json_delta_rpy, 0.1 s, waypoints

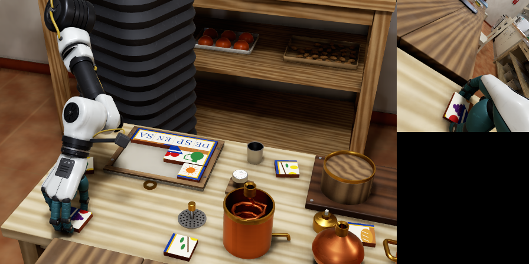R 400 -631 776, 0 0 -100, 29 -96 0, 51, tips 15 12 125, 23 78 126, 6 78 125, -10 40 64, -22 39 57. Base. Camera 1154 -1146 1579, -52 65 -56, 78 62 0

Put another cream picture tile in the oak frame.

{"arm": {"position": {"x": -3.8, "y": -3.4, "z": 34.2}, "rotation": {"roll": 0.0, "pitch": 0.1, "yaw": 0.0}, "grip": 0.38, "thumb": {"thumb_x": 0.1, "thumb_y": 12.2, "thumb_z": -1.0}, "index": {"index_x": 0.0, "index_y": -7.5, "index_z": -0.5}, "middle": {"middle_x": 0.0, "middle_y": -7.0, "middle_z": -1.0}, "ring": {"ring_x": 0.0, "ring_y": -0.1, "ring_z": -4.3}, "little": {"little_x": 0.9, "little_y": 0.5, "little_z": -2.8}}, "base": {"forward": -0.4, "left": -0.3, "turn_left": 0.0}}
